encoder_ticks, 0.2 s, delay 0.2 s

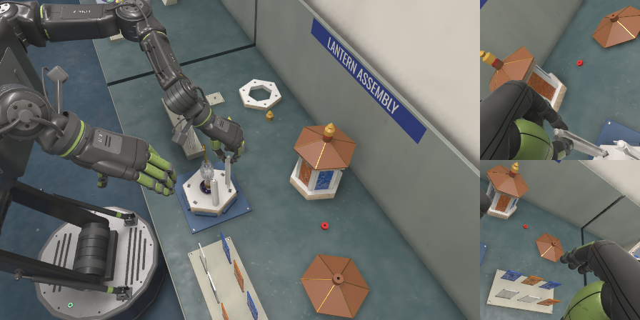R joints 1 127 22 123 107 -59 46, 400 -287 1201, 0 0 -100, 100 0 0, 96, tips 15 -12 123, 21 106 124, 4 106 125, -13 107 122, -28 104 102. L joints 88 8 -97 79 54 -64 67, 573 -72 958, 2 -1 -100, -97 26 -2, 0, tips 15 -38 124, 16 -57 125, 7 -45 63, -10 -42 56, -22 -42 51. Torso joints 444. Base. Camera 547 -664 1731, 6 60 -80, 100 -10 0
2064,3488,2300,3443,3263,1371,2575,96,15,-12,123,21,106,124,4,106,125,-13,107,122,-28,104,102,3048,2136,950,2943,2666,1321,2809,0,15,-38,124,16,-57,125,7,-45,63,-10,-42,56,-22,-42,51,444,0,0,2048

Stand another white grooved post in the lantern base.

2064,3487,2300,3443,3263,1371,2574,96,15,-12,123,21,106,124,4,106,125,-13,107,122,-28,104,102,3032,2130,942,2937,2642,1325,2829,1,17,-54,118,19,-41,119,7,-45,63,-10,-43,56,-21,-42,51,444,0,0,2048
